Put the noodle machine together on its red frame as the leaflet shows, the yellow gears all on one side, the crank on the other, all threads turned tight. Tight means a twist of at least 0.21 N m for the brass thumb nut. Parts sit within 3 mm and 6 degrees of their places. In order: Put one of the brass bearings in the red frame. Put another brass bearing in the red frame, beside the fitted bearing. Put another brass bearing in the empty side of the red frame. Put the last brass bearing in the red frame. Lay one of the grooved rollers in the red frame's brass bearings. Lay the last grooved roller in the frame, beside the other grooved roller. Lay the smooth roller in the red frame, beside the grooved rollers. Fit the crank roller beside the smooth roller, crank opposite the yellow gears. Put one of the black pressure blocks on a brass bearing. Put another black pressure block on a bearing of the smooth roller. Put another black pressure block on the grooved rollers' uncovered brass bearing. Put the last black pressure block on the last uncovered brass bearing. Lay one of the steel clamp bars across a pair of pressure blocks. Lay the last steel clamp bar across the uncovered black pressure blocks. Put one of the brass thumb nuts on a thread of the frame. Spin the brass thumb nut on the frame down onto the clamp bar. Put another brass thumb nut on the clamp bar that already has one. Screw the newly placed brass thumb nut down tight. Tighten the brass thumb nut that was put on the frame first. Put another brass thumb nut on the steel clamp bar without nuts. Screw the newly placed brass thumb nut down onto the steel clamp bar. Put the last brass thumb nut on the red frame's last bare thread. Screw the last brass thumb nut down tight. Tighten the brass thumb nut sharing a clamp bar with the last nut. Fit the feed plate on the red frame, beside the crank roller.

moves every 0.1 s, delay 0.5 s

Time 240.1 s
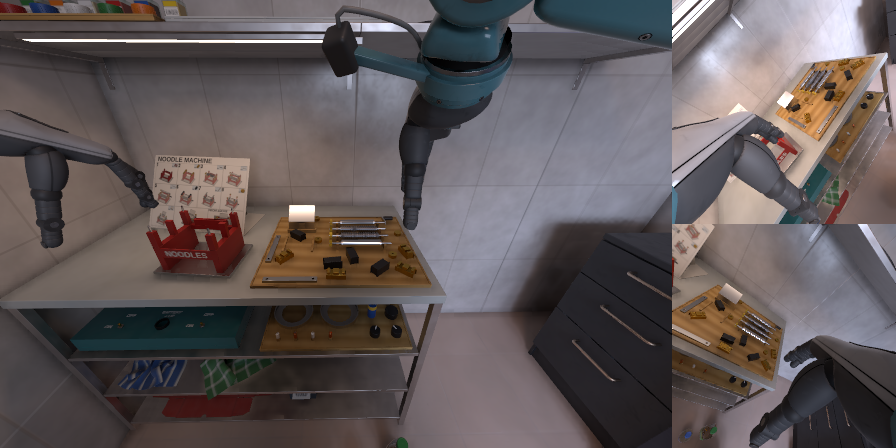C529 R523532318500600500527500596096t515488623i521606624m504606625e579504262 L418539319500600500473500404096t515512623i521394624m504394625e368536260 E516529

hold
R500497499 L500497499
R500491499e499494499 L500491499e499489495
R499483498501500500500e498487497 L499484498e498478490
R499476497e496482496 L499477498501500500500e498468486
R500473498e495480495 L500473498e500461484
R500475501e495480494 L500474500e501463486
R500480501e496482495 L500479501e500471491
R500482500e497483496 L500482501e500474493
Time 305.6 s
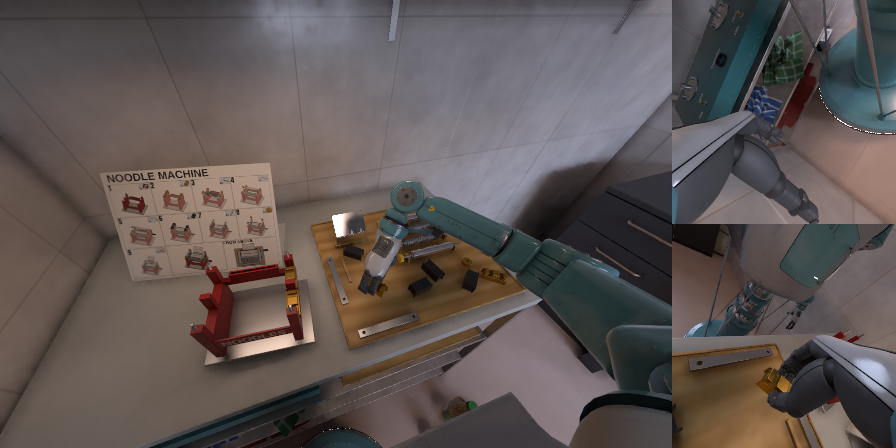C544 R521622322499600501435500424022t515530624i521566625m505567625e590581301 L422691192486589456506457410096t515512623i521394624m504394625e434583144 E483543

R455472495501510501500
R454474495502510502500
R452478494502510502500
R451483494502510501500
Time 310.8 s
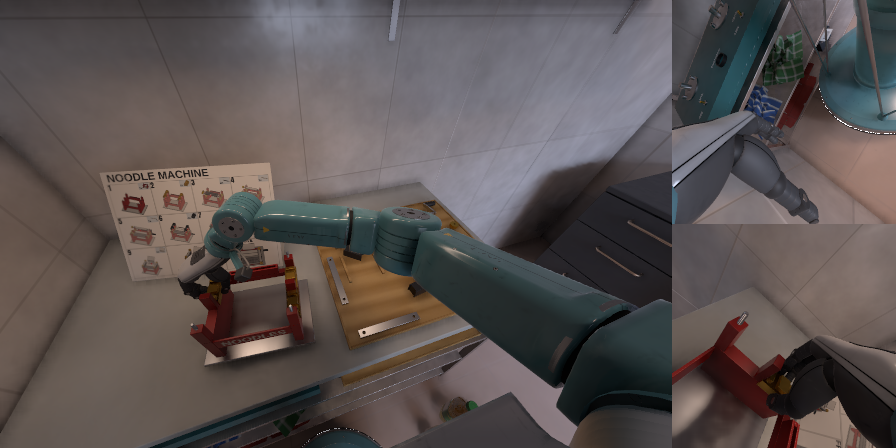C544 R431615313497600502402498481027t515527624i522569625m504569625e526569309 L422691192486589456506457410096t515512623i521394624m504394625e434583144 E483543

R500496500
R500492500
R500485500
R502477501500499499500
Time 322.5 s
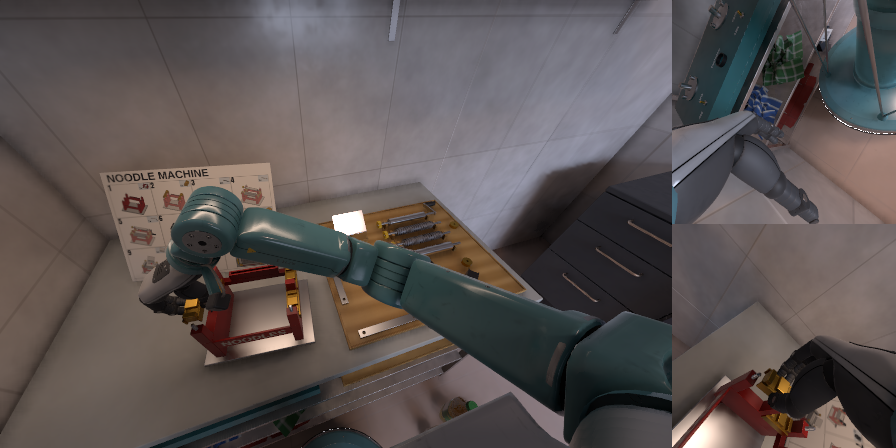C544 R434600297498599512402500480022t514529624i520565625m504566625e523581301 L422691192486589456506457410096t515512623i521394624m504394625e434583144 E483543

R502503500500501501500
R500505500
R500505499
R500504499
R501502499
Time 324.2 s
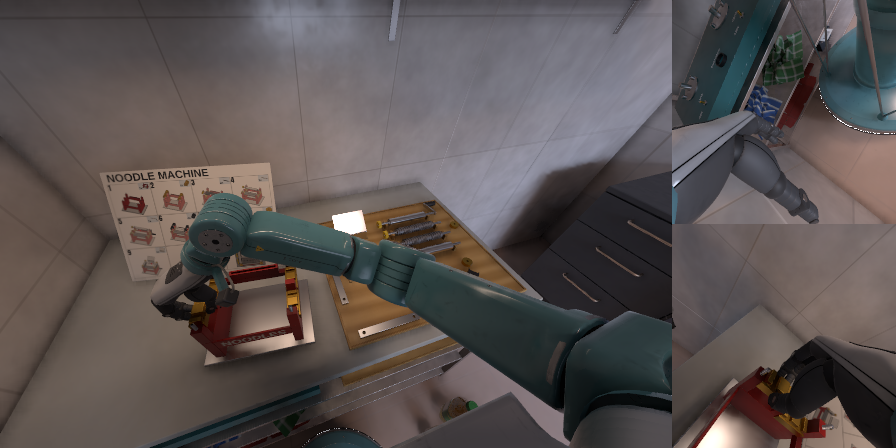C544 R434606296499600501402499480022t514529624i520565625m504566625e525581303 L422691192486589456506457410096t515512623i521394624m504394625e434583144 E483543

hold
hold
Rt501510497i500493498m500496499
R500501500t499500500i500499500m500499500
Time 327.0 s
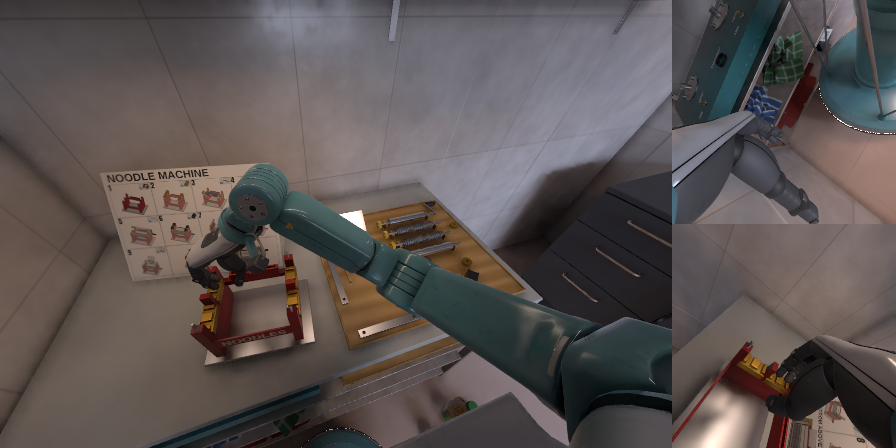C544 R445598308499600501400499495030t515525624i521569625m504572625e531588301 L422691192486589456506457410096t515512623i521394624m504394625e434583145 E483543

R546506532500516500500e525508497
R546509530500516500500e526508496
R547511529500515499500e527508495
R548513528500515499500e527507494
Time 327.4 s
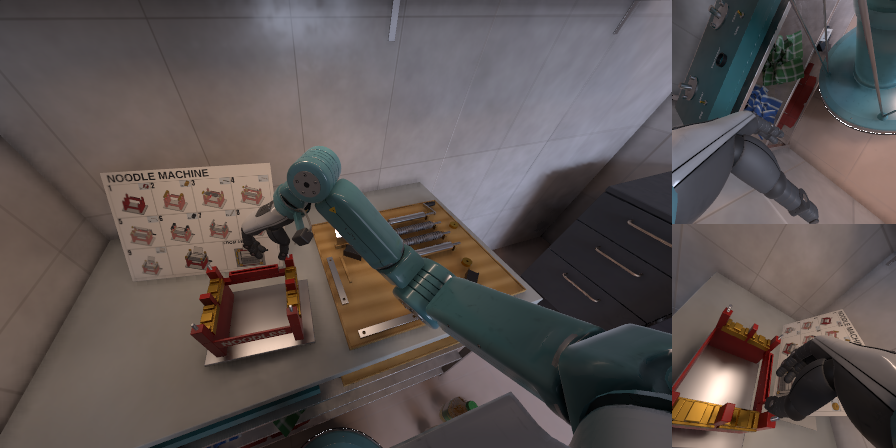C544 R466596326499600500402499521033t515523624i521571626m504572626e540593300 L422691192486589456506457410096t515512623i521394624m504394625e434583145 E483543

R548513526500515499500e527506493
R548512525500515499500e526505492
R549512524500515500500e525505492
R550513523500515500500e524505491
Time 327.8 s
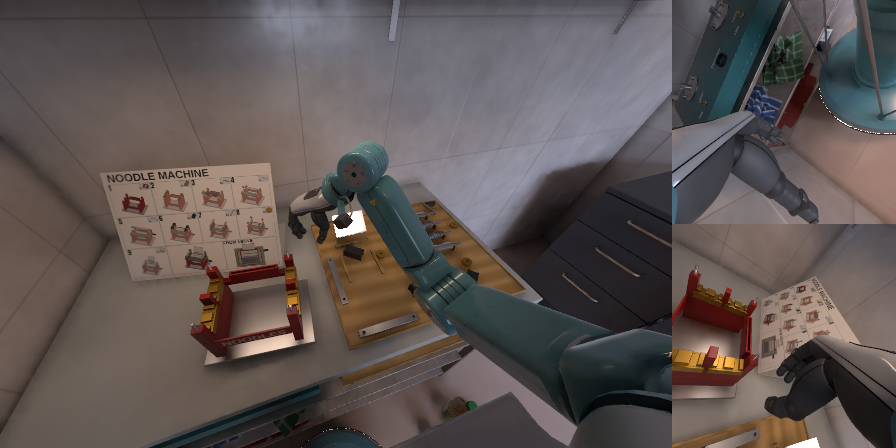C544 R486598339499600501410499543034t515523624i521572626m504572626e550597298 L422691192486589456506457410096t515512623i521394624m504394625e434583144 E483543

R551513522500516499500e523504490
R551513520500516499500e521502490
R551513518500515500500e520502490
R552513518500515500500
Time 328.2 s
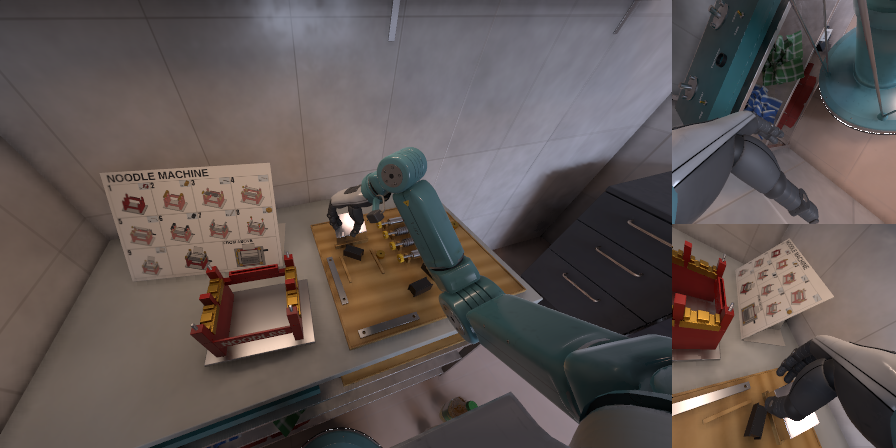C544 R507603351500600500421500562034t515523624i521572626m504572626e562600295 L422691192486589456506457410096t515512623i521394624m504394625e434583145 E483544

R552513517500515499500
R552514515500514499500
R549515513500513499500
R543516511501512500500
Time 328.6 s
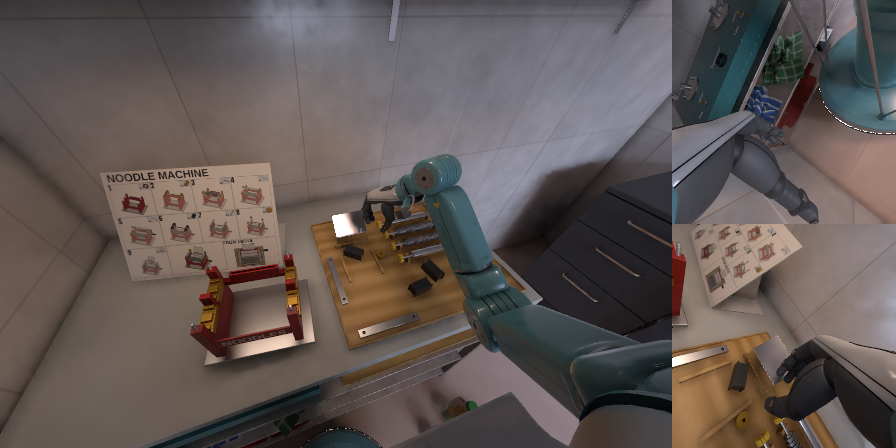C544 R529609360500600500438500578034t515523624i521572626m504572626e572601291 L422691192486589456506457410096t515512623i521394624m504394625e434583144 E483543

R533514508501510500500
R521510505500506500500
R511506502500503499500
hold
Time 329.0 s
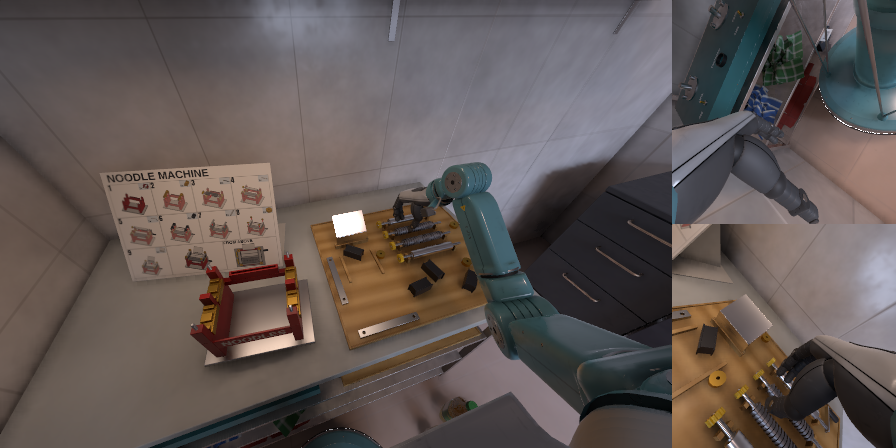C544 R551614368500600500456500590034t515523624i521572626m504572626e580601287 L422691192486589456506457410096t515512623i521394624m504394625e434583144 E483543

R501501500
hold
hold
hold
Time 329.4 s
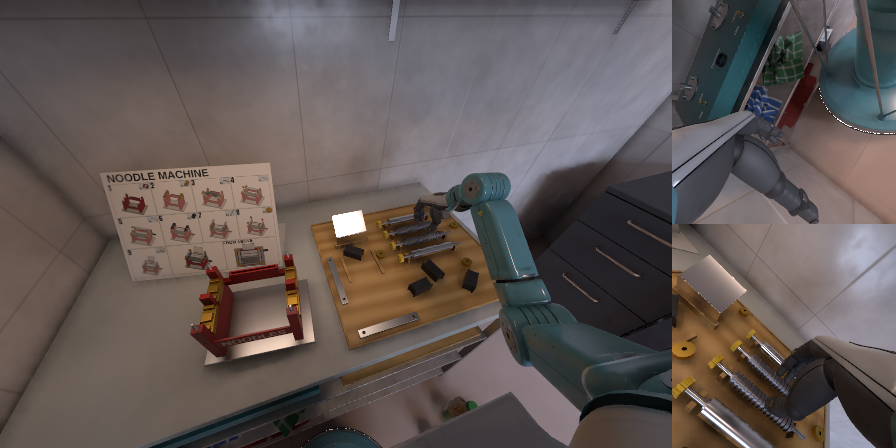C544 R566620371499600500469500595034t515523624i521572626m504572626e584602285 L422691192486589456506457410096t515512623i521394624m504394625e434583145 E483543

R500504500
R500509500
R500517500
R500523500500501501500
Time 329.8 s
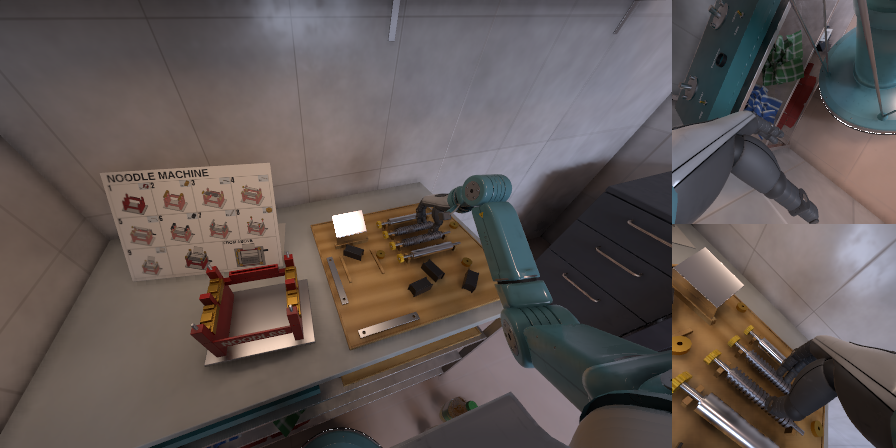C544 R567621371500600500470500595034t515523624i521572626m504572626e584602284 L422691192486589456506457410096t515512623i521394624m504394625e434583144 E483543

R499525500
R499521500500500500500
R500514500
R500508500
Rm500502500
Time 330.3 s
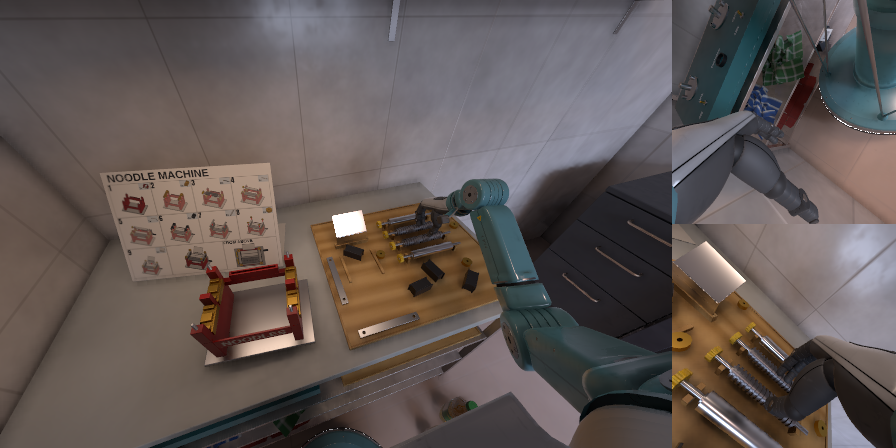C544 R567624372500600500470500595034t515523624i521572626m504572626e584603283 L422691192486589456506457410096t515512623i521394624m504394625e434583145 E483543

R500505500
Rm500505501
Rt500503500i500496500m500500501
Rt500509500i500490500m500494501
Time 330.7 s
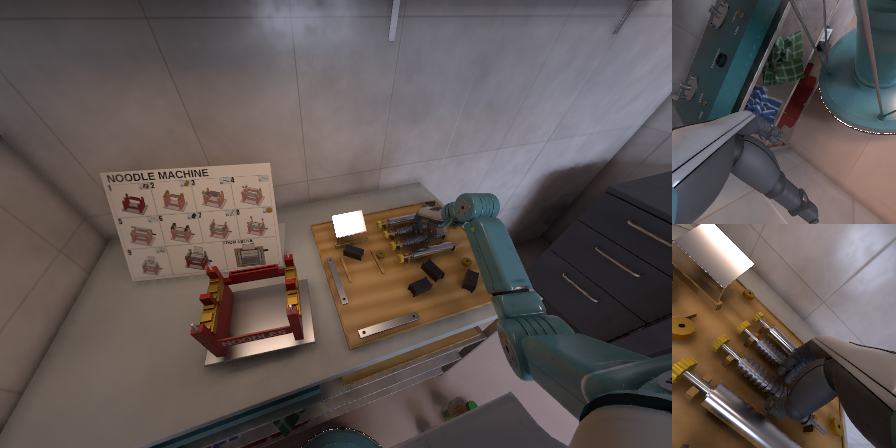C544 R567633372500600500471500596033t515523624i521572626m504570625e583605281 L422691192486589456506457410096t515512623i521394624m504394625e434583145 E483543

Rt500512500i500486500m500490501
Rt500504500i500498500m500499501
Rt501510496i499496497m500499498
Rt502521492i499489494m500496496
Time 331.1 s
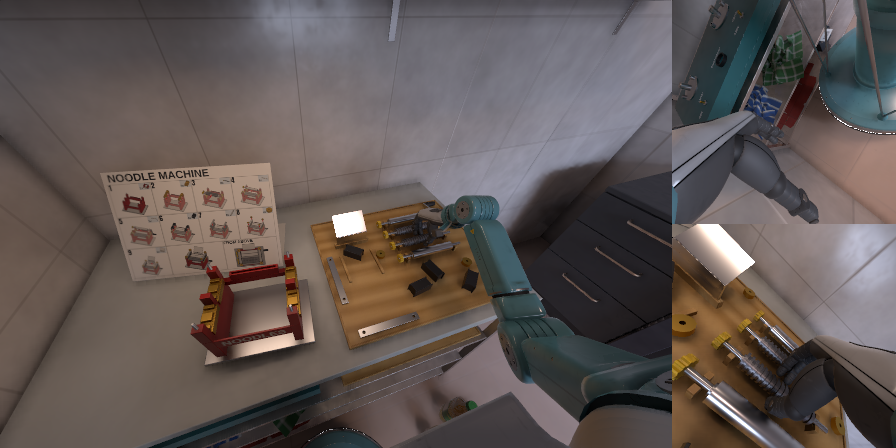C544 R567634372500600501471499596032t515523624i521572626m504567624e583605280 L422691192486589456506457410096t515512623i521394624m504394625e434583145 E483543

Rt503527489i499484493m500493496
hold
Rt503526490i499483494m501491496
hold
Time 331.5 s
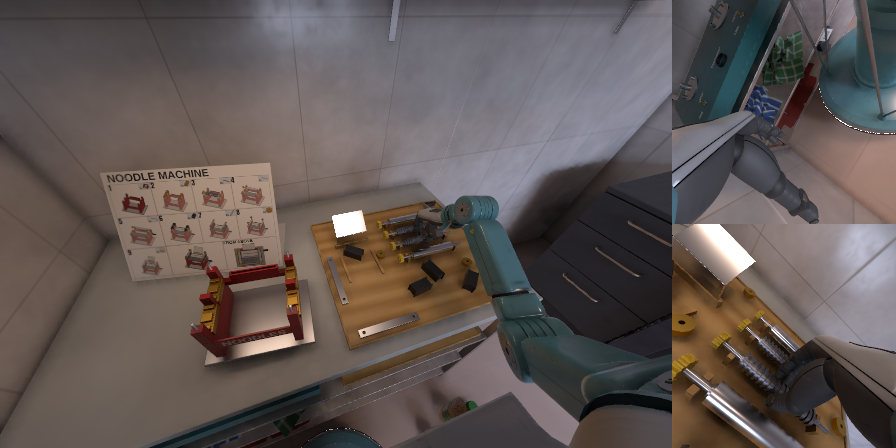C544 R567634372500600501471499596021t515527625i522563627m504563626e582605280 L422691192486589456506457410096t515512623i521394624m504394625e434583145 E483543

hold
R500497501
R500495501
R500488501
R500481500
R500477500
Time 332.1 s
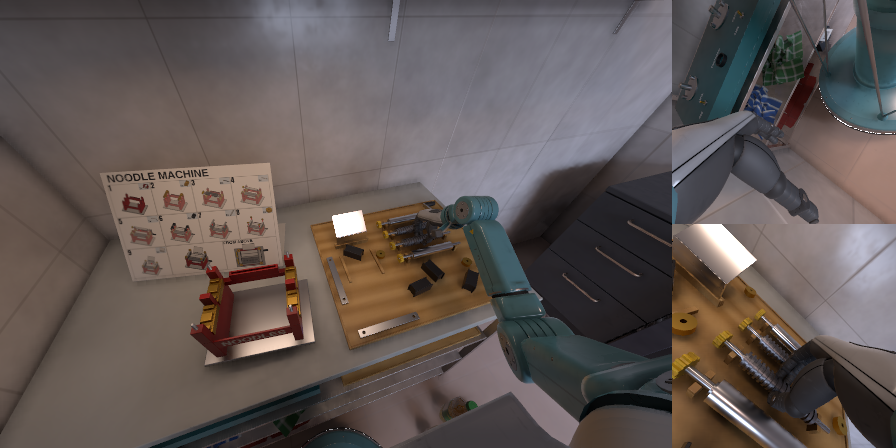C544 R567635371500600500471500596019t515530624i521563625m504564624e582605280 L422691192486589456506457410096t515512623i521394624m504394625e434583145 E483543

R500476500
R500480500
R500487500
R500494500
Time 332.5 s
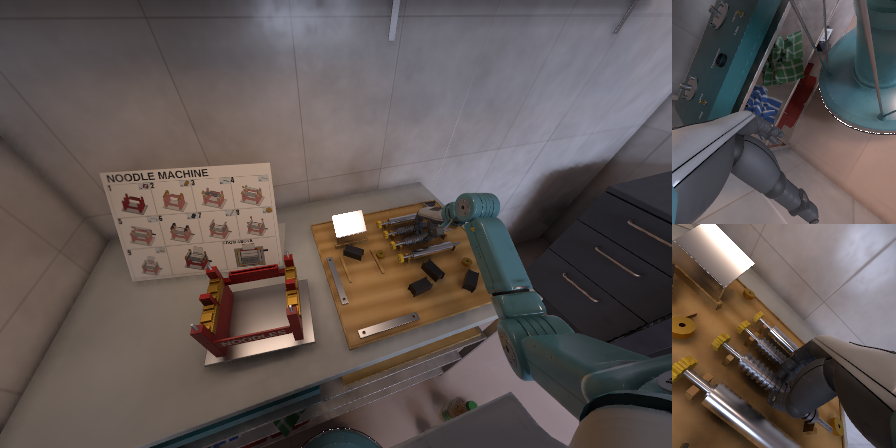C544 R567632371500600500471500596019t515530624i521563625m505564624e583605281 L422691192486589456506457410096t515512623i521394624m504394625e434583144 E483543

R500497500
hold
hold
R500493499
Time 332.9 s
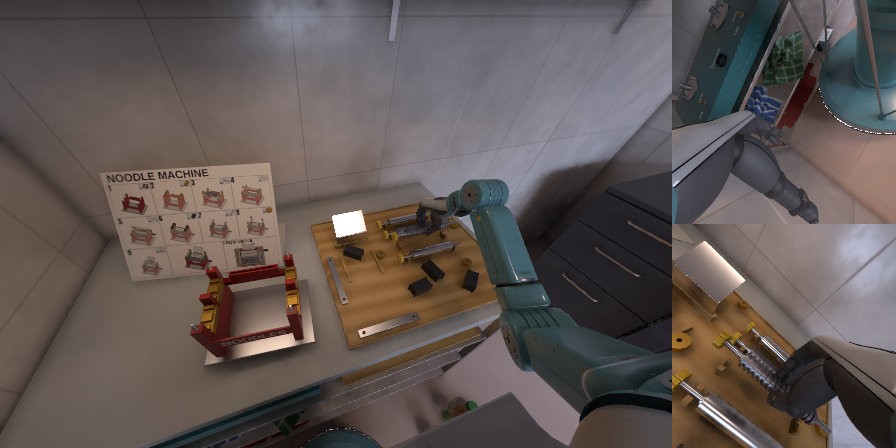C544 R567624371500600500471500596019t516530624i521563625m505564624e584603283 L422691192486589456506457410096t515512623i521394624m504394625e434583144 E483543

R500487499
R500482500
R500480500
R500481500e496497508
R499485500
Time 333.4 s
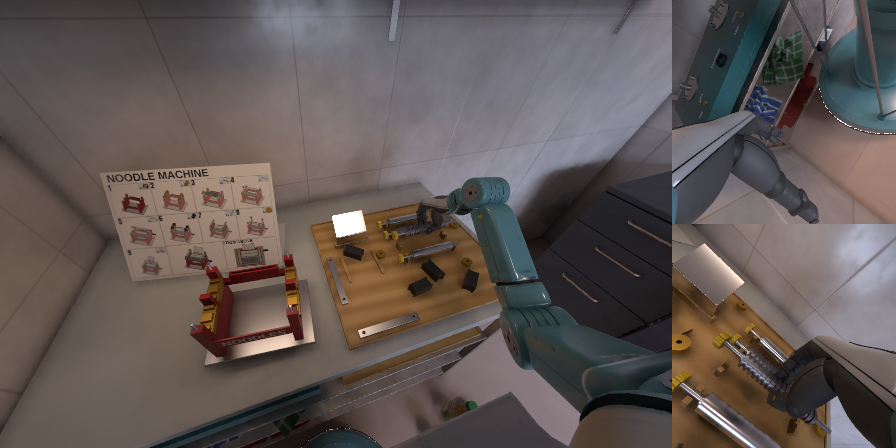C544 R567623372500600500471500596019t516530624i521563625m505564624e584602284 L422691192486589456506457410096t515512623i521394624m504394625e434583144 E483543

R499491500
hold
hold
hold
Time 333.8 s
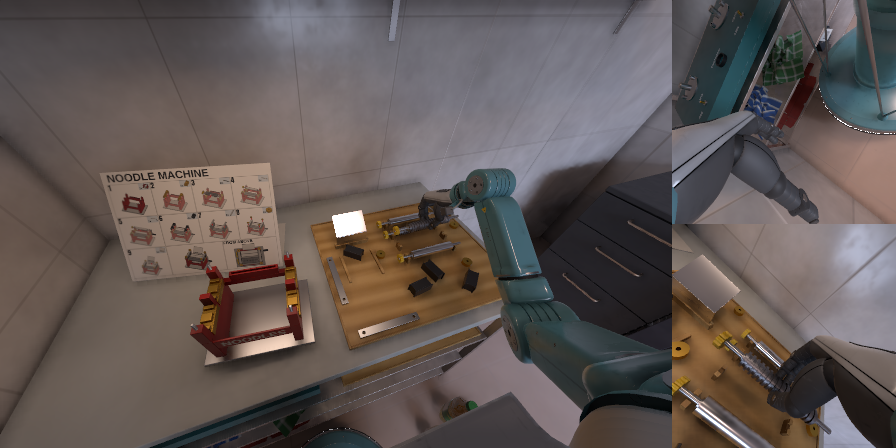C544 R567617371500600500471500596019t516530624i521563625m505564624e584601286 L422691192486589456506457410096t515512623i521394624m504394625e434583144 E483543

R498496498502497501500
R496494496505493502500
R494491494508490503500
R492489493510487504500
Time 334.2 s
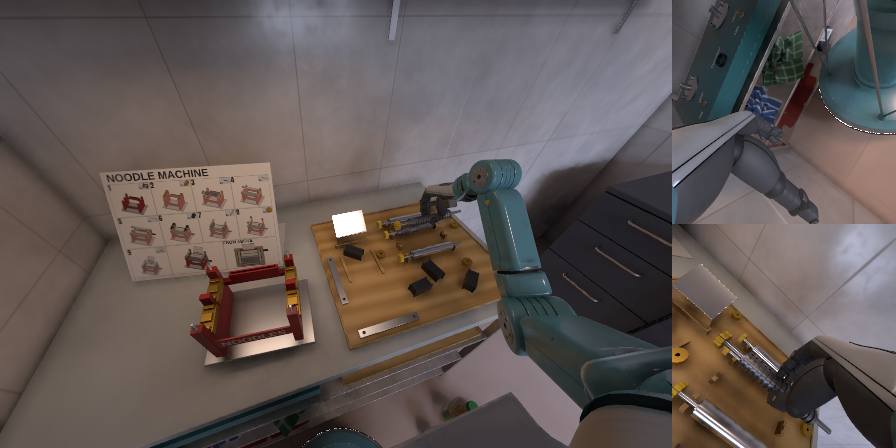C544 R567612371500600500471500596019t516530624i521563625m505564624e583600288 L422690192486589456506457410096t515512623i521394624m504394625e434583144 E483543

R491487492510486505500
R491487492510485506500
R492488492510485507500
R493488493509486507500t501526490
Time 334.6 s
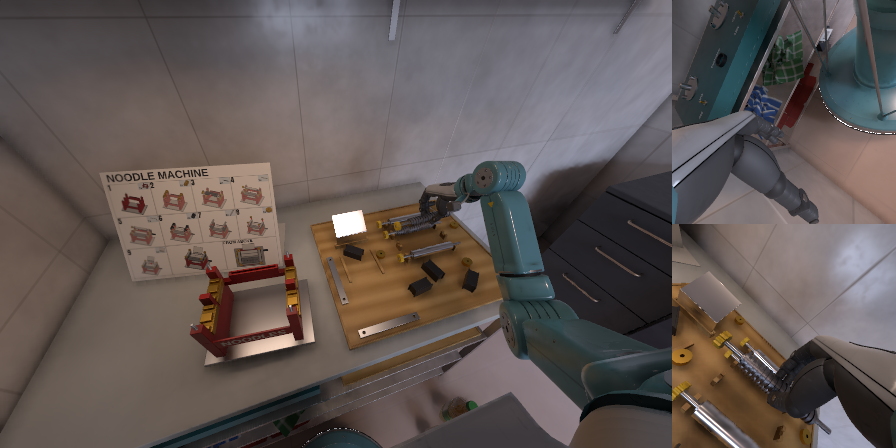C544 R566611371498600503466496594019t516530624i521563625m505564624e584600286 L422690192486589456506456410096t515512623i521394624m504394625e434583144 E483543

R494490494507489506500
R495493496505492504500
R497496497503496502500
hold
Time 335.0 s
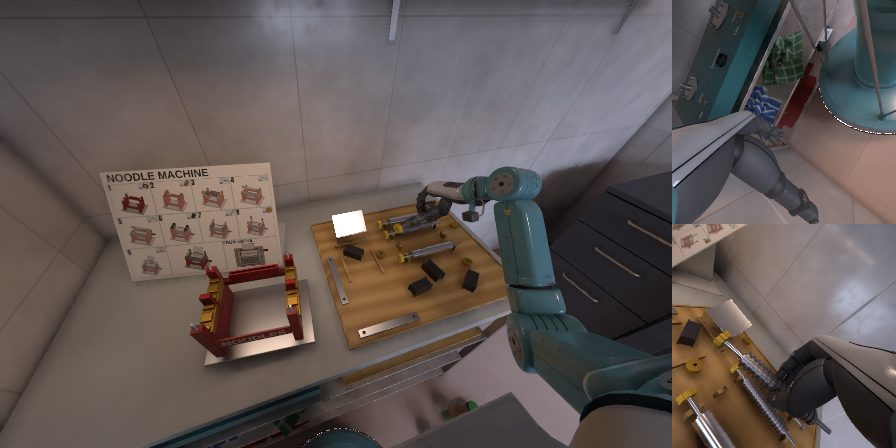C544 R562606368488597519447478582019t516530624i521563625m505564624e585603282 L422690192486589456506457410096t515512623i521394624m504394625e434583144 E483543

hold
hold
Re510495498
Re526488494
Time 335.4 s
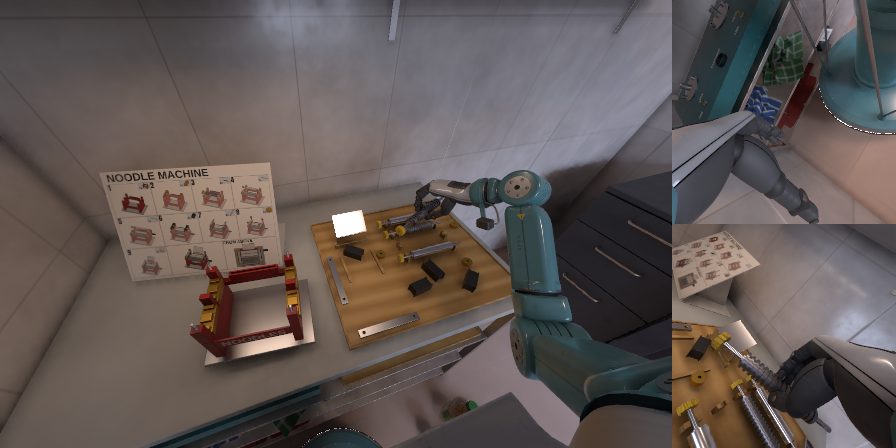C544 R559603366477594525437466570019t515530624i521563625m505564624e586604279 L422690192486589456506457410096t515512623i521394624m504394625e434583144 E483543

R501499500t503526490m500490496e537481492
Ri500484495e540476492
Re538473494
Re536469495
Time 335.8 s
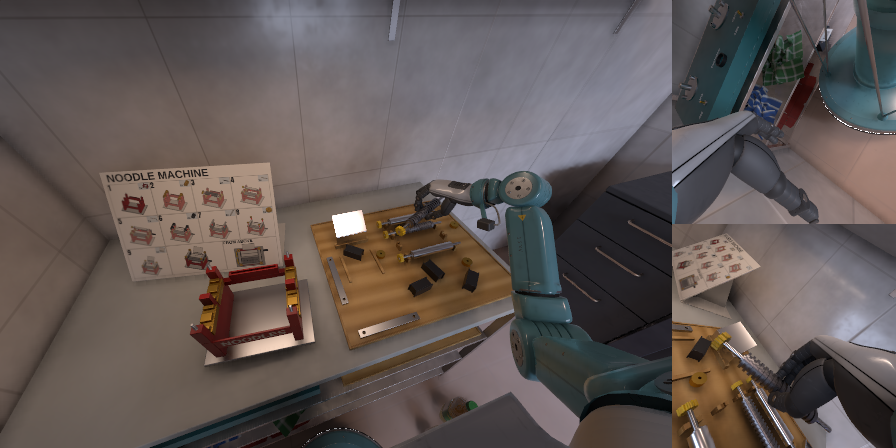C544 R559602366477594526437465570019t515530624i521563625m505564624e586604279 L422690192486589456506456410096t515512623i521394624m504394625e434583144 E483544

R500498499500499501500e533466497
Re529464498
Re526462500
R500498500e522460502
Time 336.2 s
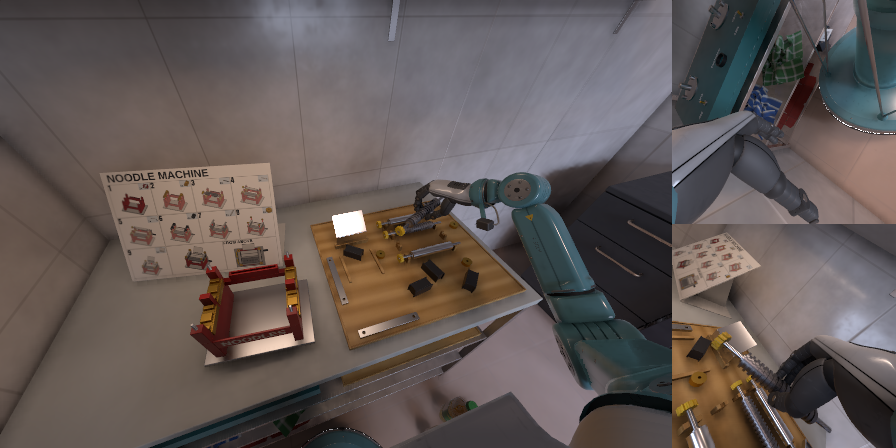C544 R559603366477594526437466570019t515530624i521563625m504564624e599597276 L422691192486589456506457410096t515512623i521394624m504394625e434583144 E483543

Re518460503
R500498500e514462504
Re510466504
R500498500500500500500e506470505
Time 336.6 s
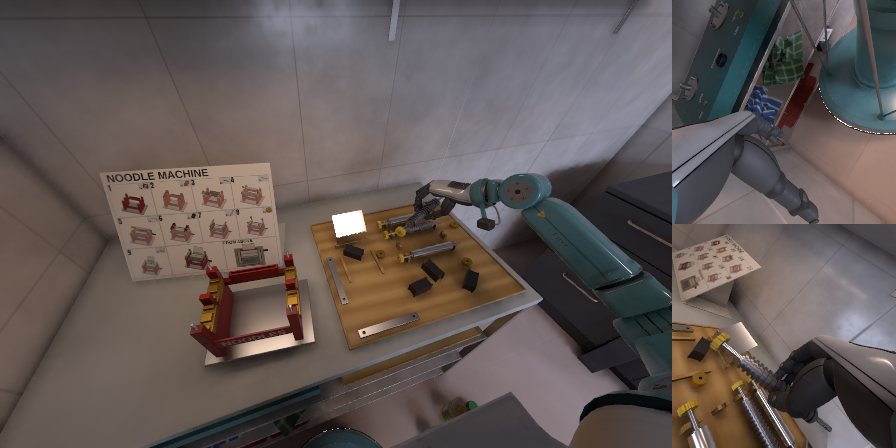C544 R559603366477594525437466570019t515530624i522563625m504564624e613583275 L422691192486589456506457410096t515512623i521394624m504394625e434583144 E483544

Re504475504
Re502481504
Re502485502
Re501489502
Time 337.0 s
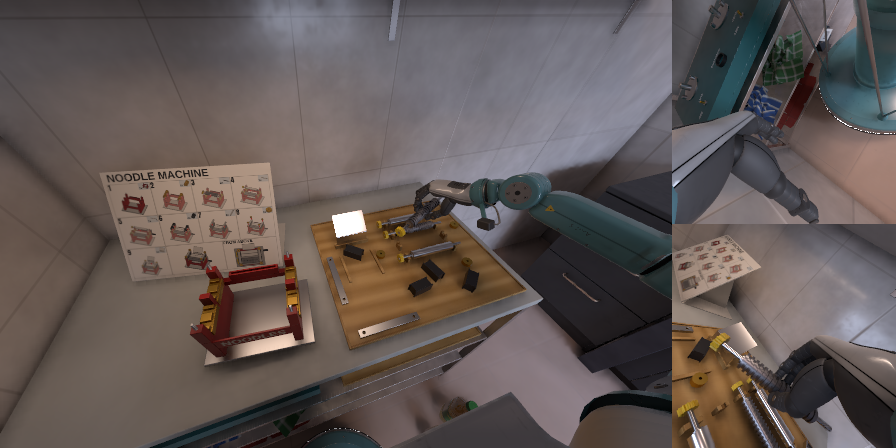C544 R558603366477594525437466570019t515530624i522563625m504564624e621566276 L422690192486589456506457410096t515512623i521394624m504394625e434583144 E483544

R500499499e501491501
Re500489503
hold
hold
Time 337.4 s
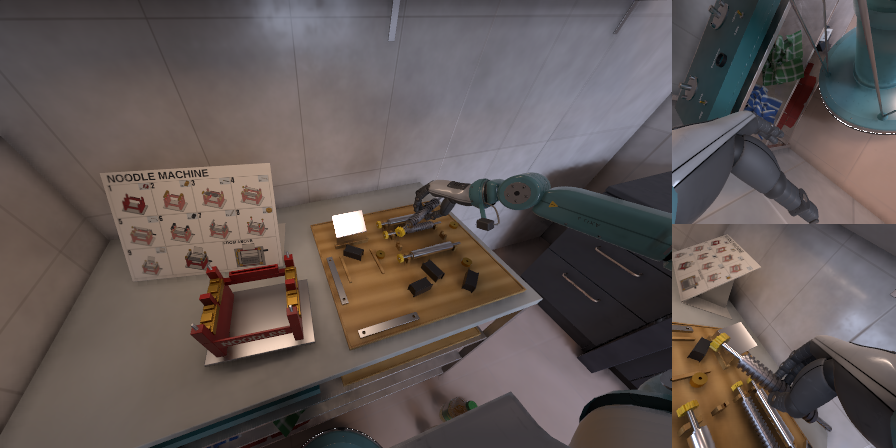C544 R558603366477594525437466570019t515530624i522563625m504564624e623556278 L422691192486589456506456410096t515512623i521394624m504394625e434583144 E483543

Re500496501
hold
hold
hold
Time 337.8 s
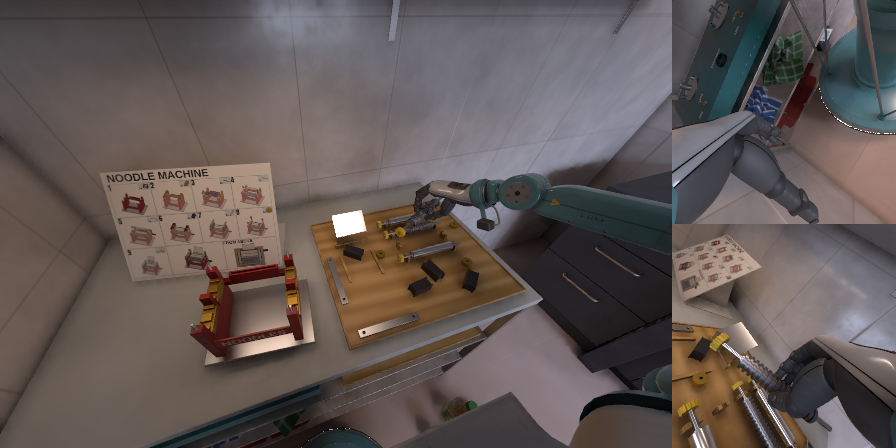C544 R559603366477594525437466570019t515530624i522563625m504564624e623552279 L422691192486589456506457410096t515512623i521394624m504394625e434583144 E483544

hold
R492495499502499504500
R483491498504499507500
R477489497505498509500
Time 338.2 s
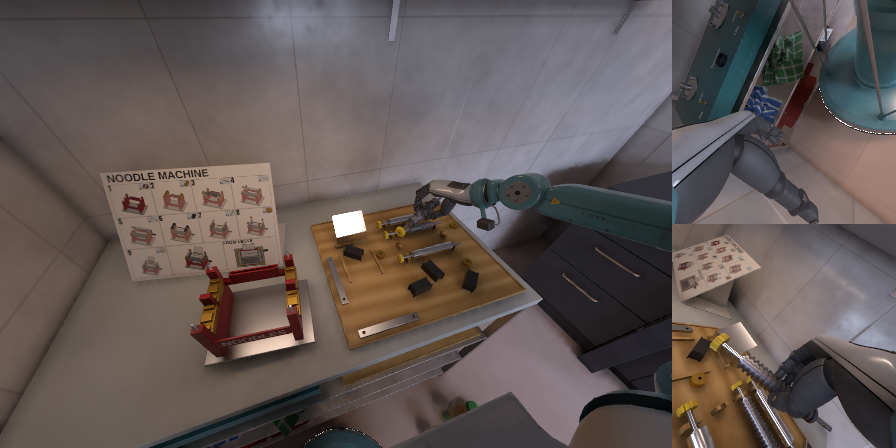C544 R559603366477594525437466570019t515530624i522563625m504564624e623550279 L422691192486589456506457410096t515512623i521394624m504394625e434583144 E483543

R475489496506497510500
R473489496506497511500
R471488496506497511500
R468488495506497511500
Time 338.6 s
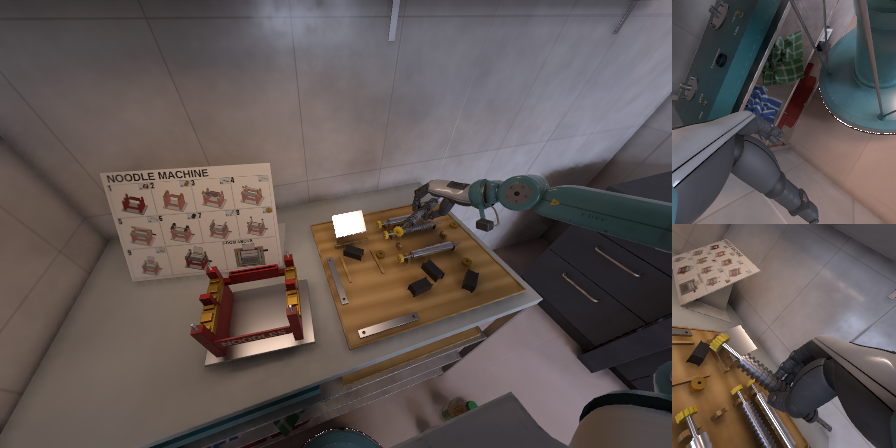C544 R557602366474593526437464569019t515530624i522563625m504564624e623550279 L422691192486589456506457410096t515512623i521394624m504394625e434583144 E483543

R466488494506496511500t504527490
R463488493506496511500
R463490492506497510500
R460491490505497509500
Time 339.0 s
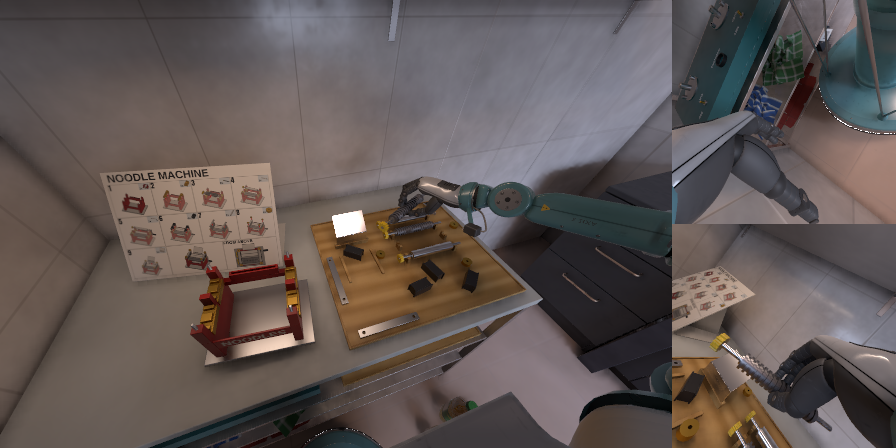C544 R545597365459585533442448562019t515529624i522563625m504564624e623552280 L422691192486589456506457410096t515512623i521394624m504394625e434583144 E483543

R458492489503497507500
R456494487501498504500
R457496485
R458498483498501499500
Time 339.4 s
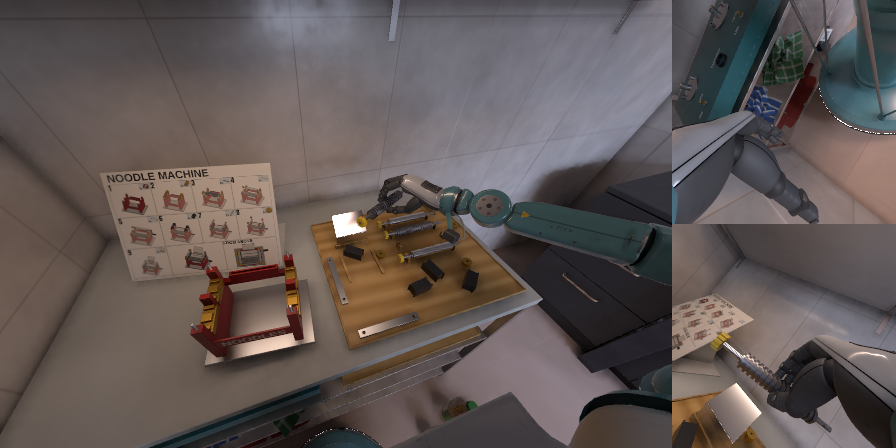C544 R531593363446575537448435555019t515529624i522563625m504564624e620559282 L422691192486589456506456410096t515512623i521394624m504394625e434583144 E483543

R459499482496502497500
R462498481494502495500
R465497481493503494500
R472493482492505492500
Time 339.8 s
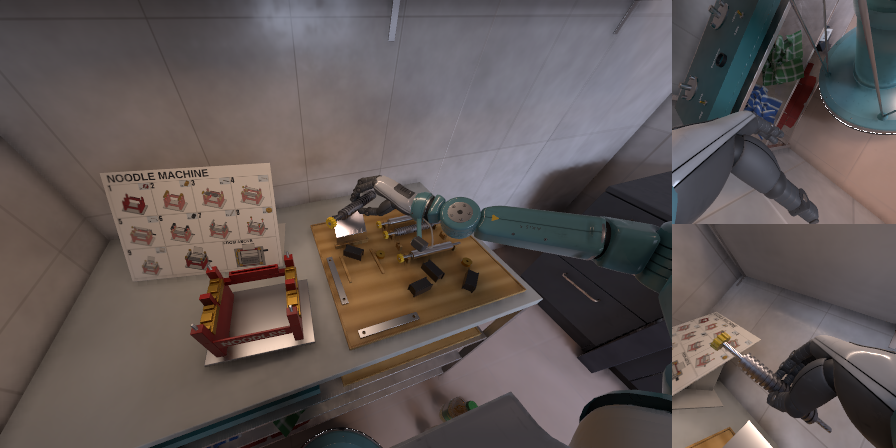C544 R511590357437567538453428550019t516529624i522563625m504563624e614560290 L422691192486589456506456410096t515512623i521394624m504394625e434583144 E483543

R479490483491506491500e474474521
R486486484490506491500e478470516
R491484485490507491500e478470513
R495483485490508491500
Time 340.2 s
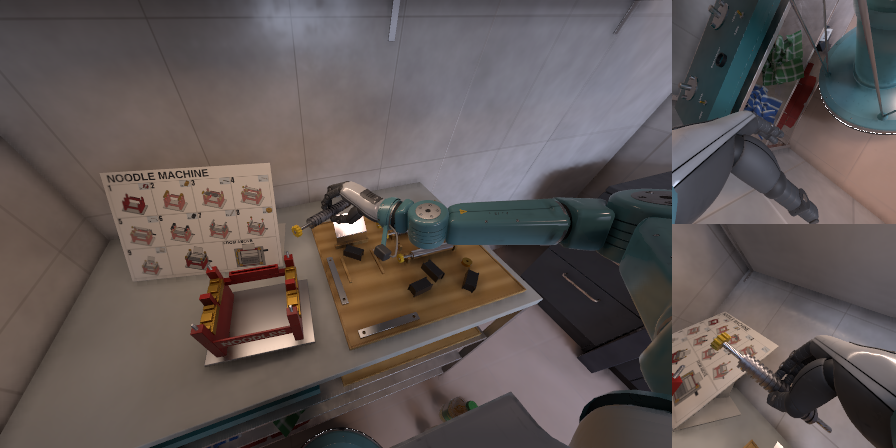C544 R494590350442573535451433556019t516529624i522563625m504563624e604556302 L422691192486589456506456410096t515512623i521394624m504394625e434583144 E483543

R496485483490509491500
R494487481490509492500
R490493477490510492500
R485499474491510492500
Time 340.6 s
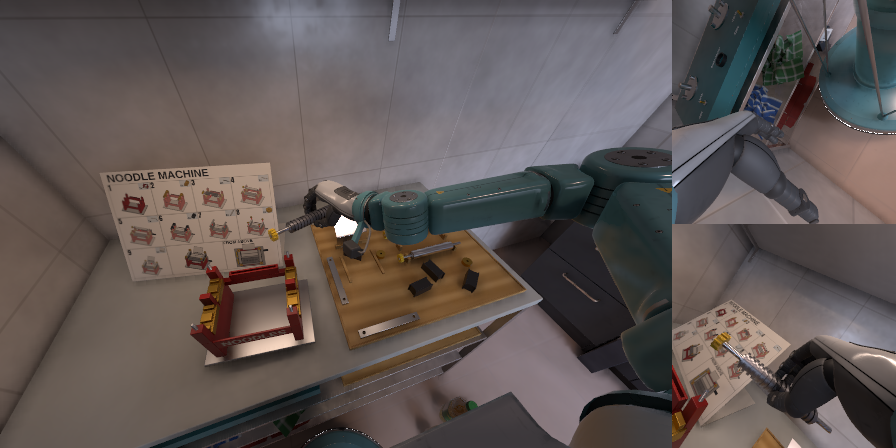C544 R486586342455584529449448569019t516529624i522563625m504563624e594546311 L422691192486589456506456410096t515512623i521394624m504394625e434583144 E483543

R479506471491510493500e450488510
R474511469492509494500e444494508
R471516467492509494500e440500505
R469520466492509494500e438505501
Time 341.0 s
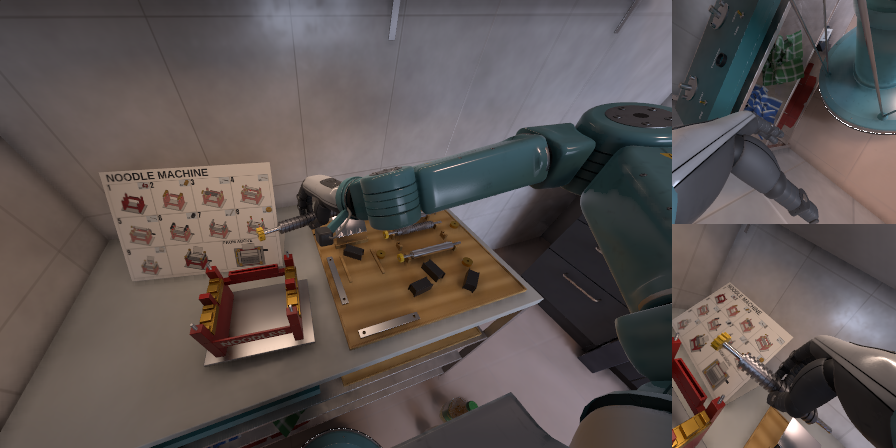C544 R484581334470593521453466582019t516529624i522563625m504563624e584535315 L422690192486589456506457410096t515512623i521394624m504394625e434582144 E483543

R467521466493508495500e439508496
R468521467494507495500
R470520468494507496500
R472519471495507497500
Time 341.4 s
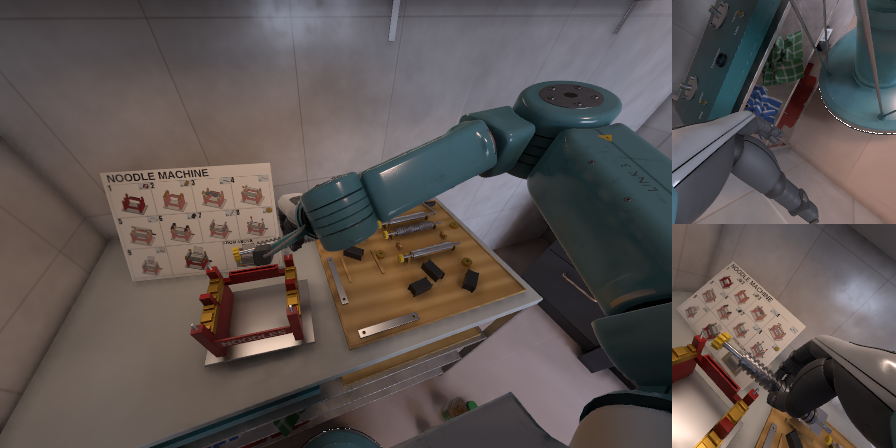C544 R477584323481597514462480590019t516529624i522563625m504563624e564531319 L422691192486589456506456410096t515512623i521394624m504394625e434583144 E483543

R476518476496505497500
R486513486497503498500e480520492
R495507495e495518498
R500503500
